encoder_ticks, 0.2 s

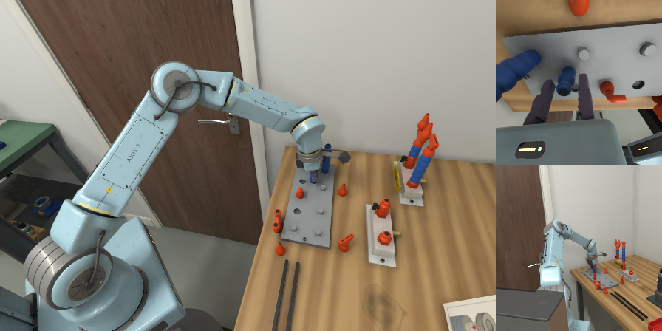R joints -22 57 -43 84 -126 -55 28, 679 -46 52, 12 -13 -98, -69 -73 1, 39. Torso joints 585. Camera 263 -406 633, 35 64 -69, 81 -57 -12
1796,2695,1557,3000,614,1425,2367,39,585

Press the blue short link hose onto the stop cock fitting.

1799,2712,1562,3000,634,1440,2349,39,585
